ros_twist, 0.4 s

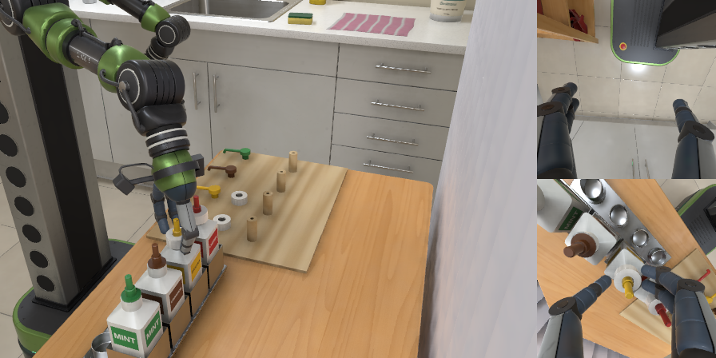R 536 -443 913, -5 5 -100, -75 65 7, 41, tips 0 -30 146, 12 28 147, -12 28 147. L 122 222 820, 0 0 -100, -100 0 0, 126, tips 0 75 145, 12 -74 147, -12 -74 147. Base. Camera 871 -1015 1394, -27 82 -50, 95 31 1

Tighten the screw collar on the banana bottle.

right_twist: {linear: {x: -0.001, y: 0.001, z: -0.001}, angular: {x: 0.00, y: 0.00, z: -0.48}}
right_gripper: {position: 0.016}
right_thumb: {thumb_x: 0.000, thumb_y: 0.015, thumb_z: -0.001}
right_index: {index_x: 0.000, index_y: -0.011, index_z: 0.000}
right_middle: {middle_x: 0.000, middle_y: -0.011, middle_z: 0.000}
left_twist: {linear: {x: 0.000, y: 0.000, z: 0.000}, angular: {x: 0.00, y: 0.00, z: 0.00}}
left_gripper: {position: 0.126}
left_thumb: {thumb_x: 0.000, thumb_y: 0.000, thumb_z: 0.000}
left_index: {index_x: 0.000, index_y: 0.000, index_z: 0.000}
left_middle: {middle_x: 0.000, middle_y: 0.000, middle_z: 0.000}
cmd_vel: {linear: {x: 0.000, y: 0.000}, angular: {z: 0.000}}
